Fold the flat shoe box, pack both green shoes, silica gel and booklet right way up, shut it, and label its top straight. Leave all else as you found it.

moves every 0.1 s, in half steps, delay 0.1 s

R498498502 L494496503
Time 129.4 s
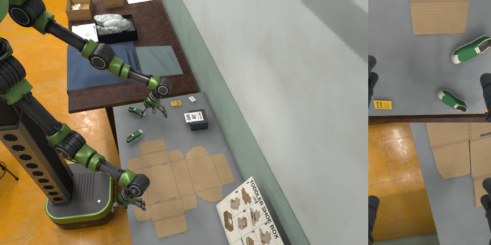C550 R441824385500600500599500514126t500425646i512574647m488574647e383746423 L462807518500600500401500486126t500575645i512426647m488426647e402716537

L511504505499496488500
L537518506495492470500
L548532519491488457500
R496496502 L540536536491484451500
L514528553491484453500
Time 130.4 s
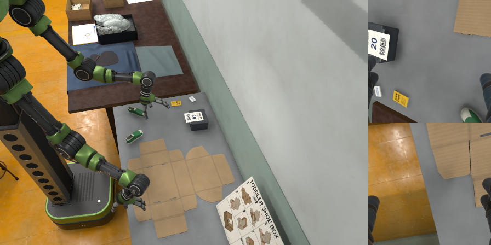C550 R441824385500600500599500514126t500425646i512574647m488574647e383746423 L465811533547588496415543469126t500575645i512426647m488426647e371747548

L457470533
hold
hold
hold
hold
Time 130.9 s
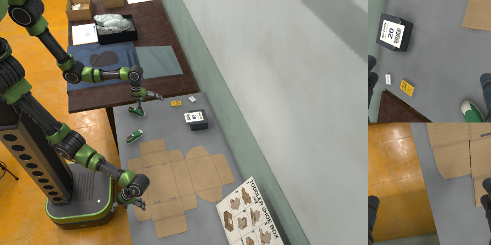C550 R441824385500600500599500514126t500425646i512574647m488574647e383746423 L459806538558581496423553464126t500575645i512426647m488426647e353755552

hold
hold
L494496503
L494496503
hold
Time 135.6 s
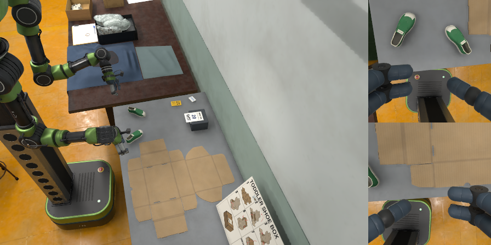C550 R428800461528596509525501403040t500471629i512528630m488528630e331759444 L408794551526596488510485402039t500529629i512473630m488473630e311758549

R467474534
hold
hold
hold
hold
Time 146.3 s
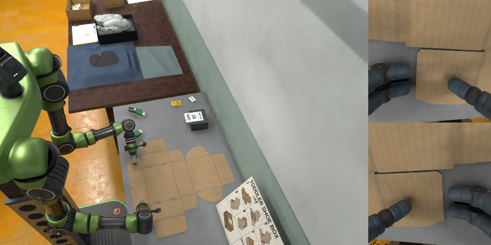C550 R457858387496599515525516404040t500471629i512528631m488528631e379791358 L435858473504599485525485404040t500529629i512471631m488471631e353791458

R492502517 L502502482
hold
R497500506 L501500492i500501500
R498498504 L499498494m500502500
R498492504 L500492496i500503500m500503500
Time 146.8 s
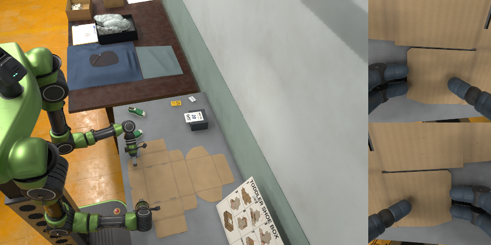C550 R457858389496599515525515404042t500471629i512530631m488530631e378791357 L435858470504599485525485404043t500529629i512469631m488469631e353791458

R498482504i500497499m500497499 L500482496i500504499m500504499
R496472504i500496499m500496499 L499472494i500505499m500505499
R495454513504500502500 L503454488496500498500i500506499m500506499
R490438523508500503500i500495499m500495499 L503438475492500497500
R488428536517500504500 L508428463483502496500i500507498m500507498
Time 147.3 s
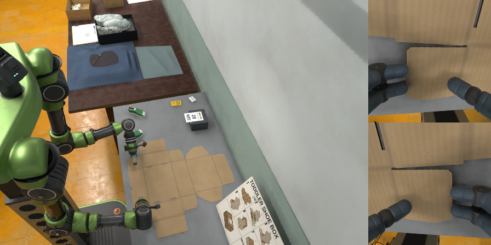C550 R457852390496599516525516404044t500471629i512531631m488532631e378791357 L436852470504599484525483405044t500529629i512468632m488468632e352791458

R485430546525500507500i500493498m500493498 L511430453475502493500i500508498m500508498
R482440556533500508500i500492498m500492498 L514440442467502492500i500509497m500509497
R481452564539500510500i500492498m500492498 L515452434461500490500m500508498
R478468571542498512500i500494500m500494500 L518468426457500491500i500506500
R478482575543500511500 L518482424457500491500i500502501m500502501
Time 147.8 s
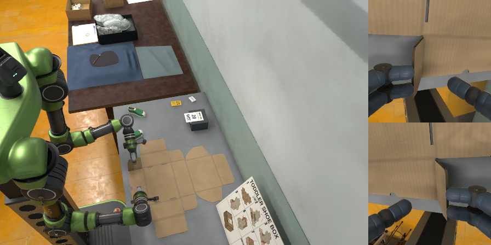C550 R454839399492595532524533408038t500471629i512526629m488526629e377790356 L438839460508594468524467409037t500529629i512475629m488475629e352790458

R478504573539500510500 L516504426463500490500
R479526569531500509500i500502502m500502502 L515526432469500491500i500498502m500498502
R484552554521500506500i500504502m500503502 L512550444479500494500i500496502m500497502
R488566542i500504501m500504502 L510566459i500496502m500496501
R493572527498500498500i500504501m500504501 L507572471504500500500i500496501m500496500
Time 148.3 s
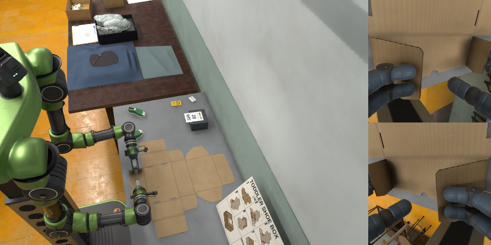C550 R450841414486583554521555420036t500471629i512524630m488524630e378791355 L442841445514583446521444420036t500529629i512477630m488476630e351791459

R494568519485500496500 L504568479514500502500i500496501
R495548511483500496500m500504500 L501546488516500502500i500496501m500498500
Ri500502500 L500524496i500496501
hold
L498502500i500497501
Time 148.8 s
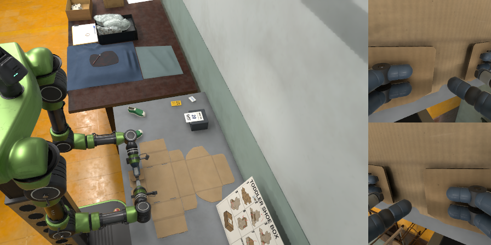C550 R449853418487587548522550416040t500471629i512527630m488528630e380791354 L443853441513586451521450416039t500529629i512472631m488473630e352791461

hold
Ri500502501m500502501 Lm500499501
R499486492506500501500 L497486506494500501500
R504454477514502502500 L492454523486500498500
R509432457517502504500 L487434546483500496500
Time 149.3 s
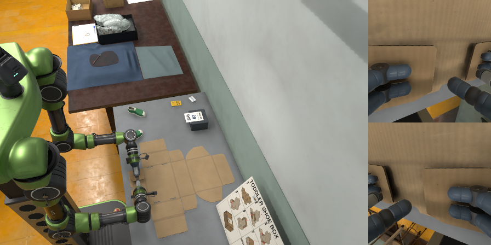C550 R449852418487586549522551417041t500471629i512528631m488529631e380791354 L443852442513586450521449417040t500529629i512471631m488472631e352791461

R515434432i500500499 L482434570
R525452419502500500500i500499500m500499500 L483452586498500500500
R543474415494500499500 L495472597506500503500i500501499
R568486426488500497500 L523486598513500505500i500502499
R599492445481500496500m500499499 L559492596519502506500
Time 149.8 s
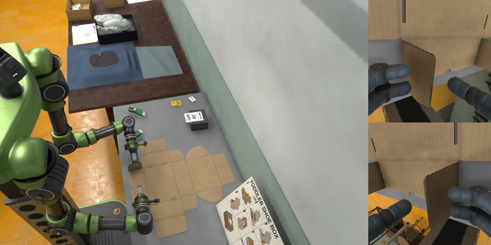C550 R455841403487584553520555419041t500471629i512528631m488529631e379791358 L441841458514583447521445419041t500529629i512471631m488472631e355791458

R619498469477498494500 L590498587521502506500
R632508490473498495500 L611508574525500507500
R635518503473500493500 L619518561527500507500
R634524509471500491500 L623524555529500507500
R632526512471500491500 L622526551529500505500
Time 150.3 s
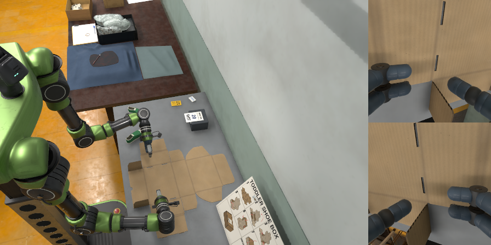C550 R481843398489592539523540411040t500471629i512528631m488528630e402792358 L461843475509592461523460411040t500529629i512472631m488472631e374792469

R630528514471500491500 L622528551531500505500
R628530514473500491500 L620530549529500505500
R622532515475500491500 L614532546527500505500
R604536515479500492500 L599538539523500504500
R578544512 L575544526
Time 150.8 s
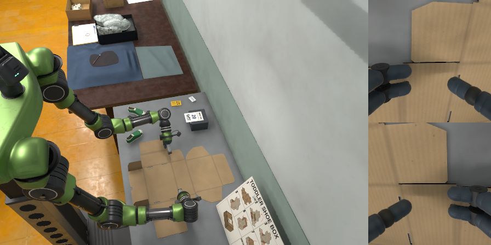C550 R509850401494598519525520405040t500471629i512528631m488528630e429786362 L487850486504598480524479405040t500529629i512472631m488472631e400785479

R547544509 L546544515
R523534506 L521534504
R505520506 L508520497
R497510510 L503508490
R493504513 L500504486
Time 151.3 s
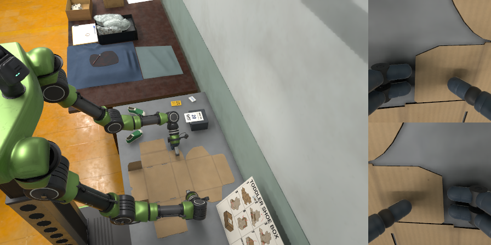C550 R517858402496599515525516404040t500471629i512528631m488528630e442780365 L496858489504599484524484404040t500529629i512472631m488472631e412779483

R494502515 L502502484
R496502515 L500502486
R495500511m500500501 L501500490
R497498506i500499500 L499498492m500502500
R496494504 L499496494
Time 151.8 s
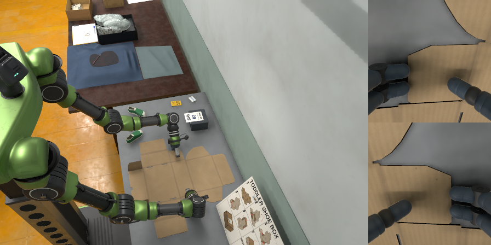C550 R517858404496599515525515404042t500471629i512530631m488530631e442780366 L496858486504599485524484404042t500529629i512470631m488470631e413779482

R496488504i500497500m500497500 L497488494i500504500
R496478504m500496499 L497478494m500504499
R495462509i500496499m500495499 L499460490498500500500i500505499
R492442517504500502500i500495499 L502442480496500498500m500505499
R487430530512500503500m500494498 L505430469488500497500i500506498
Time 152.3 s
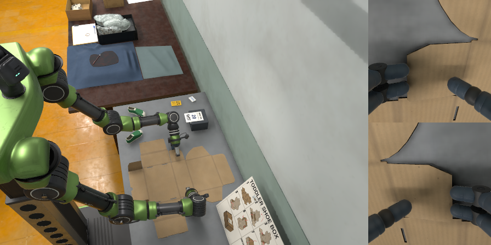C550 R517854405496599515525516404043t500471629i512531631m488531632e440780366 L496854486504599484524484404043t500529629i512469631m488469631e411780482

R484426542523500506500i500494498m500493498 L507428457479500494500m500506498
R482434552531500509500i500493498m500492498 L510434447469500493500i500508498m500507498
R481446562535500510500i500493498 L513446436463502492500m500507498
R477462569540500512500i500494499m500493499 L514460428459502492500i500507499m500506499
R478476575542500512500 L516476424459500490500
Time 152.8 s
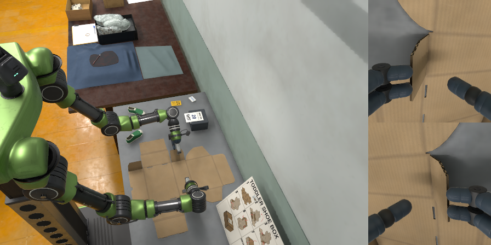C550 R514839415492594532523533408038t500471629i512525629m488526629e438781366 L499839476509594468523467409037t500529629i512475629m488475629e410781481

R478494575542500512500i500499501m500499501 L516494424459500490500i500501501m500501501
R478516571535500510500i500502502m500501502 L514514428465500492500i500499502m500498502
R481538562527500507500i500504502m500503503 L511538436473500493500i500497503m500497503
R483558548i500504502m500504503 L509558451i500495503m500496502
R490568533504500500500i500504501m500504502 L506568465496500498500i500495502m500496501
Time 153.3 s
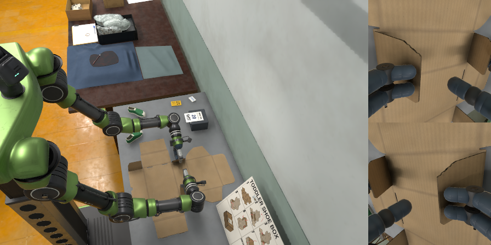C550 R511840429486584553521555419036t500471629i512524630m488523630e440780368 L502840462513584447520445419036t500529629i512477630m488476630e412780480

R490570521490500497500m500504501 L504568477510500503500m500497500
R493558513483500494500m500504501 L500558484517500504500i500496501
R495534507 L499534492
R496514502m500503500 Li500497501
Li500497501
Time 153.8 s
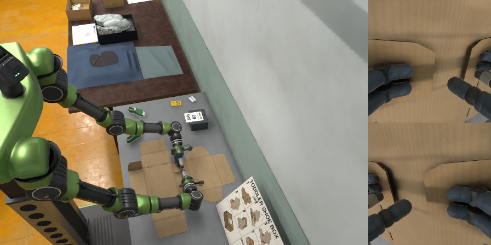C550 R509853434487586549522550416040t500471629i512528631m488527631e444778371 L504853457512586451521449417039t500529629i512473631m488472631e417777479

hold
Li500497500
R498498498 L496498500m500499500
R502472486508500503500 L493472513492498499500
R506442467517500506500m500503501 L489440529483498496500i500497500
R514428442517500504500 L484428556
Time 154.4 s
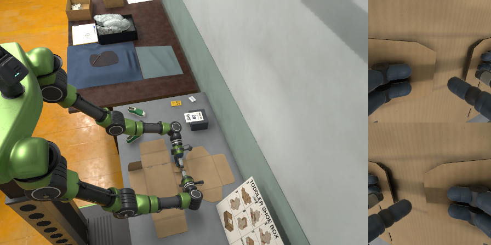C550 R509852434488586549522551416040t500471629i512528631m488528631e443778371 L503852457512586451521449417040t500529629i512471631m488472631e417777479

R516438422m500501500 L476438577i500499500
R510460404498498500500m500499500 L461460589502500500500i500501500
R499478396492500499500m500498499 L448480590508500503500i500502500
R472488390486500498500 L422490581513500505500
R446494389481500496500 L401492571517502506500
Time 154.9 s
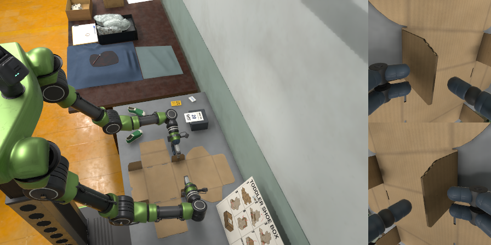C550 R512841417486584553521555419041t500471629i512528631m488529631e440781364 L498841473514584447521445419041t500529629i512470631m488472631e409780483

R435504386475498493500 L389502569525502507500i500501500
R439516384469498491500 L391516572531500509500
R449530383463500492500 L396532578535500510500
R457540382461500492500 L404540581537500510500
R461546386463500492500 L412546580537502510500
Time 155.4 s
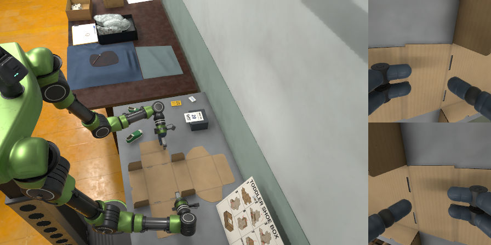C550 R501843393491592537523538411040t500471629i512528631m488528630e425788358 L476843489510592463523462411040t500529629i512472631m488472631e393787481

R466548393465500492500 L420548577535500510500
R477550416475500493500 L439550563525500507500
R489552439483500496500 L459552549515500504500
R496546466 L481546528
R500534486 L493534511
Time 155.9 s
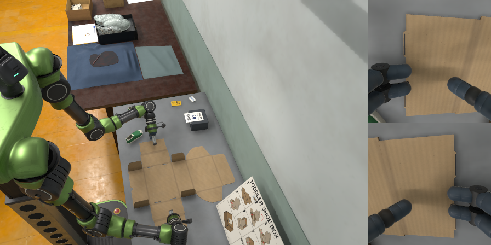C550 R495854372496599517524517405040t500471629i512528631m488528630e417790356 L461854504505598483525483405040t500529629i512472631m488472631e386789479

R498518502 L500518496
R495506511 L501506488
R494502515 L502502484
R494502517 L502502482
R495500513
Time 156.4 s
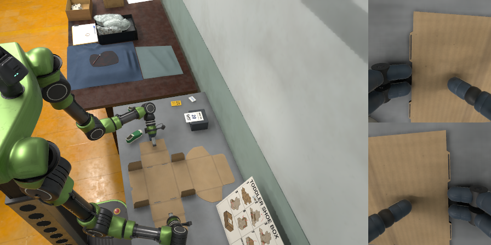C550 R495858371496599515524515404040t500471629i512528630m488528630e417790356 L461858505504599485525484404040t500529629i512472630m488472630e386789479

L501500490m500501500
R497498506m500497500 L499498492m500503500
R497492506i500496500m500496500 L499492494i500504500
R497484506m500495500 L499484494m500505500
R495472507i500495499 L499472492i500505499
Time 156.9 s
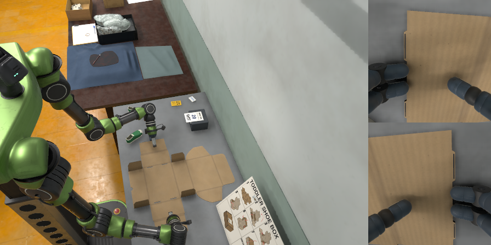C550 R495857372497599514524515404043t500471629i512531631m488531631e417790356 L461858504504599485525484404043t500529629i512469631m488469631e386789479

R493458511i500494498m500493499 L501458488i500506499m500506499
R492448517502498502500i500493498 L502448480i500507498m500507498
R489440527510498503500m500492498 L505440469492500499500
R488436538519500506500i500492497m500491497 L508436461481500496500i500508497m500508497
R485438548527500507500i500491497m500490497 L511438451473502493500i500509497m500509497
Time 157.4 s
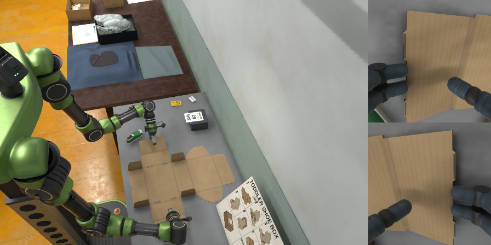C550 R495849374496599516525516404044t500471629i512532632m488532632e415790356 L461849502504599484525484405044t500529629i512468632m488468632e385790478

R482446558533500508500i500490497 L512446442467502492500i500510497m500510497
R481456566537498510500i500491498m500490498 L515456432463502492500i500509498
R480468571537498510500m500493500 L516468428461500492500i500507500m500507500
R478482575540500512500i500497501 L518482424461500490500
R478496575539500510500i500501502m500500502 L516496424461500490500i500500502m500500502
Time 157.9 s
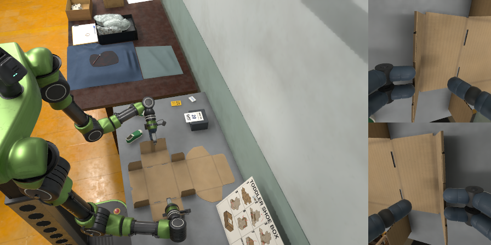C550 R492837384492594534523535409035t500471629i512523628m488523628e415790357 L464837492509594467523465409035t500529629i512476628m488477628e385790477

R478516571533500508500i500503503m500503503 L516516426467500492500i500497503m500497503
R481532562525500505500t500499500i500506504m500506504 L513532436475500493500t500501500i500494504m500494504
R488534538512500503500t500490508i500516511m500518512 L506534461488500497500t500510508i500483512m500483512
R497524506502500500500t500484516i500522517m500528520 L499524492498500500500t500516516i500473519m500473519
R502514482m500527517 L494512517i500474516m500474516
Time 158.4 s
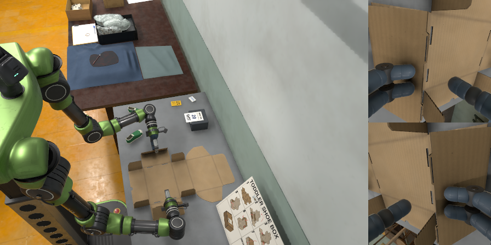C550 R488840399486583554521556420041t500469631i512527633m488526632e414790358 L468840477514583446521444420041t500531631i512473633m488473633e384790476

R505508469m500519510 L489508531502500500500i500481509m500482509
R506510463t500497503m500505503 L488510536t500503502i500493503m500493503
R508512463m500494499 L488512536t500501501i500499502m500499502
R508516467m500491497 L490516533i500503501m500503501
R507520471498500500500 L493520527i500505500m500505500
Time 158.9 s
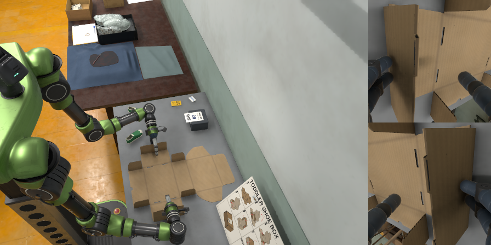C550 R489842394486584553521555419078t500454646i512546647m488552650e416790357 L466842483513584447521445419084t500546645i512445649m488445650e385790478

R502522480i500498500m500497498 L494522519i500508498m500507498
R501522488 L495522511i500507497m500507497
R500520498i500499500 L496520502i500505497
R498516504 L500516496502500500500m500502498
R495512511 L501512488m500501499
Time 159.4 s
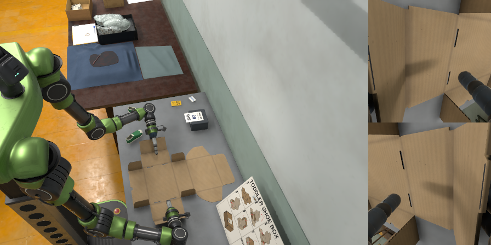C550 R490847390486584553521554419074t500454646i512545647m488545647e418789356 L465847486513583446521445419075t500546646i512454647m488454647e387789480

R494506517498500498500 L502506482504500502500
R492502517 L502502482
R493498513 L502498486
R495492511498500500500 L501492490502500500500
R495486509496500498500 L501486490504500500500i500502501
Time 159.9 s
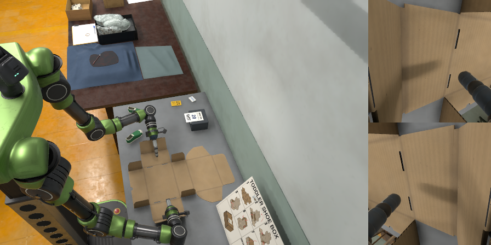C550 R490849392487585552521553418076t500454646i512547647m488547646e417790356 L466849484513585448521447418076t500546646i512453646m488453646e387789479

R495474511494500499500i500497500m500497500 L501474488506500501500i500503501m500503501
R493464513492500497500i500496500 L502464486508500501500i500504501m500504501
R492458521485500494500m500496501 L504456477516500500500i500505500
R489454529479500490500i500495500m500495501 L505454469522500500500i500506500m500506500
R484452540472500485500 L505452457530500501500i500506500m500506500
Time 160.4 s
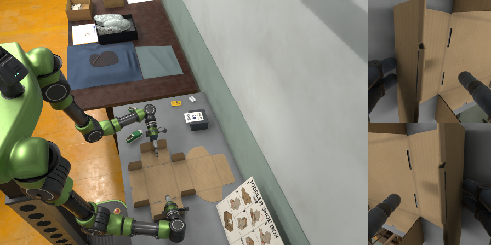C550 R489844394488588546522548415077t500454646i512548647m488548646e414790357 L467843482512588454522452415077t500546646i512452647m488452647e384790476

R481452548470502481500i500494500m500494500 L508454449536498500500i500507500m500507500
R480458557466502482500m500494500 L510458443540498500500i500507500
R480464560466502482500i500493500m500493500 L511464438540498500500i500507500m500507500
R479472565470502481500 L513470434536498498500i500507500
R479478567474502481500i500494500m500493500 L515478432532498498500m500506500
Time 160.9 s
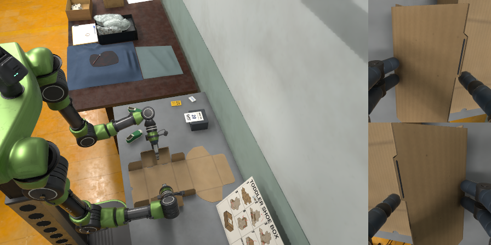C550 R487834403500597524526523406076t500454646i512546647m488547647e406792360 L469834473512597479523477405075t500546646i512454647m488454646e378791469

R479484567478504484500 L515484432526496497500
R481492564484502486500i500495500 L515492434522498496500
R485498548491502491500 L511498453
R491502527 L505502473
L501504490500500498500i500503500
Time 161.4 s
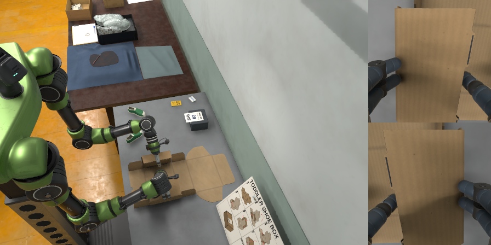C550 R483830416512599507526503403073t500454646i512543647m488544646e403792362 L472830460513599500524497403072t500546646i512457647m488456646e376792466

Li500502500
Ri500499500 Li500501500m500503501
Rm500497501 Li500501500
R502506482502500504500t500506493i500493490m500491490 L494506517496500502500t500493492i500507490m500501500
R512508440503500508500t500511486i500490484m500488485 L484508558493500507500t500488485i500510484m500501500
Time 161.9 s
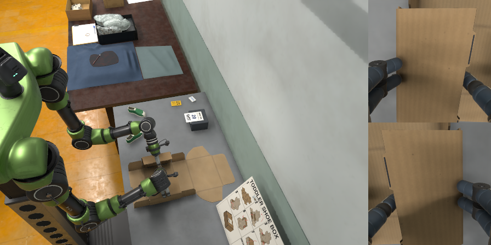C550 R483830417513599506525502403072t500454646i512542646m488543646e403792362 L472830459514599501524498403071t500546645i512458646m488457646e376792466

R522508403506500513500t500512485i500491486m500495494 L474510595489500509500t500488485i500509486m500500499
R529506382506500513500t500511490i500492492m500507507 L469508618487500509500t500489490i500509492m500501500
R526486390509500509500t500511495i500490497 L470488610488502503500t500489496i500510497
R517450418512498499500t500511498i500493499 L475452581491502493500t500490499i500510499
R515424454511498491500t500506499i500495500 L477424543496502480500t500495500i500505500
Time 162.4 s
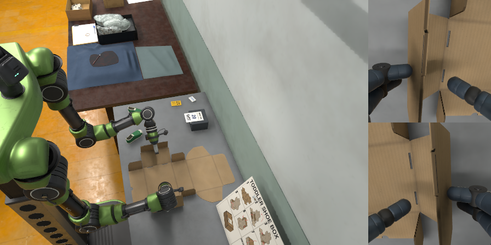C550 R488831398505599511525509404045t500472630i512526631m488543644e405792360 L467831478509599493524491403044t500527629i512475631m488457646e378792469

R521418494509498491500i500499500m500499500 L468416505501500470500i500501500m500502499
R538436530502500498500t500504498i500496499m500493497 L450436469506500463500t500493497i500505498m500511497
R561464562495500509500t500502500i500497500m500498497 L431466437511498457500t500498500i500502500m500506491
R577488582490500517500m500491486 L416492417517498452500m500509486
R586502591486500524500m500491487 L407506408519496452500m500506488
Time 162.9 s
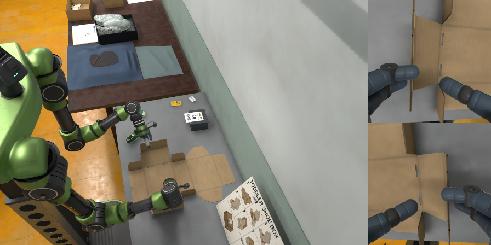C550 R494818399507599514526512404035t500478628i512521630m488538643e413790361 L460818477530595495521488403030t500520628i512480630m488465642e364792464

R584516589485500524500m500490490 L408518412521496453500m500508493
R577536576484500522500m500490497 L415534423519496458500m500509498
R567560559484500520500m500494499 L425558442518494464500m500505499
R559586540482500518500m500495500 L436584463517492472500m500505500
R547586523483500514500t500503499i500498499m500498499 L449588479514494480500m500504500
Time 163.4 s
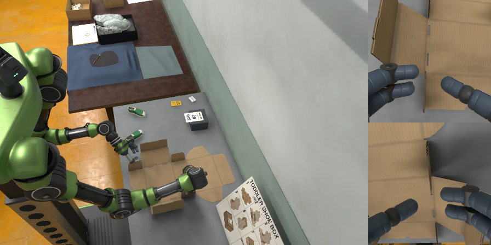C550 R511824416490599503525505403027t500478629i512520631m488525631e440780372 L443823460558581509522495403026t500521629i512480631m488476631e322780457

R527560509t500509495i500493497m500494497 L469560491511496489500m500503500
R510528501496500502500t500500501i500501500m500497500 L485528496
Rt500497501i500502501
hold
Rt500498501
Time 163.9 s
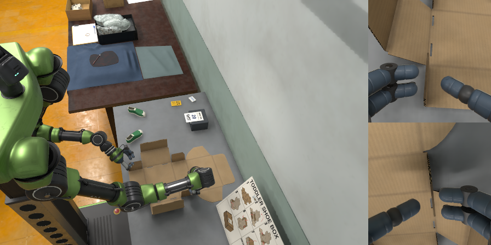C550 R517835419483598496525500403023t500480629i512519630m488520630e450773377 L437834457565574516525500403025t500521629i512480631m488479631e312774465

hold
hold
R500510498t500501500i500499500m500499500 L498512502t500499500i500501500m500501500
R500522496t500505498i500496499m500496499 L496522504t500495498i500504499m500504499
R500530496t500505500i500495500m500495500 L496530504t500495500i500505500m500505500
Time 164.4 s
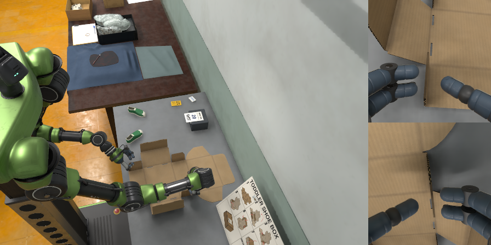C550 R517835419483598496525500403024t500479630i512520630m488520630e449773376 L437835457565574516525500403025t500521629i512480631m488479631e312774465

R498532496t500505500i500495500 L498532502t500496500i500505500m500505500
R498532498t500501500i500499500m500499500 L498532500t500501501i500501500m500500501
R498532502t500506497i500495498m500495498 L498532498t500495497i500504498m500504498
R498530504t500502499i500499499m500499499 L500530496t500498500i500501500m500502500
R496528504t500506497i500496498m500496498 L499528494t500496498i500503499m500504498
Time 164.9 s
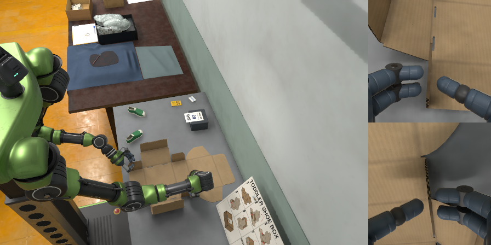C550 R518843418483598496524500403011t500486628i512514629m488514629e451772377 L437842458565574516525500403013t500515628i512486630m488485630e314775464

R496518500t500498502i500501501m500502501 L500520496t500493497i500506498m500506498
Rm500500501 Lt500499500i500501500m500501500
Rm500501502 Lt500503503i500498502m500498502
Rt500503501i500497501m500497501 Lt500500503i500502502m500502502
Ri500496501m500496501 Lt500497502i500504501
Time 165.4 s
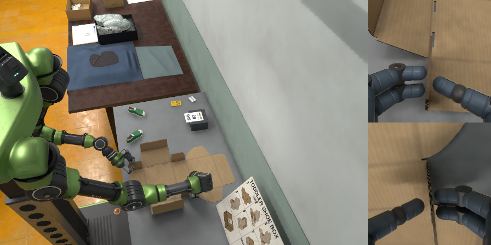C550 R517846419483598496524500403012t500485629i512514630m488514630e451772377 L437845458565574516525500403007t500512628i512488630m488488629e315776465

Rt500505500i500495500m500495500 Lm500505500
Rt500505500i500495500m500495500 Lt500495500i500505500m500505500
Rt500505500i500495500m500495500 Lt500495500i500505500m500505500
Rt500502500i500495500m500495500 Lt500498498i500502499m500501499
Rt500502498i500498498m500498498 Lt500493495i500505496m500504497
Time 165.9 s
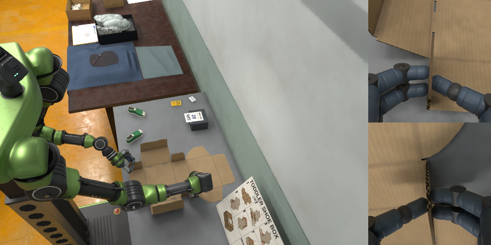C550 R517846419483598496524500403000t500491630i512508631m488508631e451772377 L437845458565574516525500403000t500509630i512492632m488492631e315776465

R498500500t500507494i500495496m500495496 Lt500489491i500509494m500508494
Rt500512490i500492494m500492494 Lt500488490i500510493m500509494
Rt500512491 Lt500488492i500510494m500509495
Rt500512492i500491495m500491495
R496496498501498494500t500511493 L500496498499500506500
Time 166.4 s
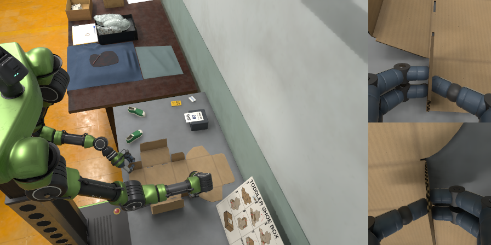C550 R517846419483598496525500403000t500493628i512507630m488507630e451772377 L437845458565574517525500403000t500507628i512493630m488493630e315776465

R492492499503498488500 L504492500495500513500
R488490497506498479500 L510488501494498521500
R483486496509498473500 L514486502493498527500
R479484494510498467500 L519484504492496533500
R475484493510496463500 L521484506490496537500
